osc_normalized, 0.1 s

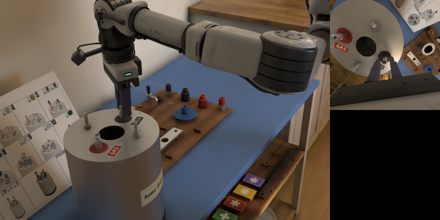R 657 269 290, 1 1 -100, 72 -69 0, 25. Base. Camera 215 1001 776, 36 -78 -51, -92 -39 -5

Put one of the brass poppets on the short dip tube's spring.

[0.010, -0.019, 0.062, 0.000, -0.001, 0.014, 0.54, 0.000, 0.000, 0.000]
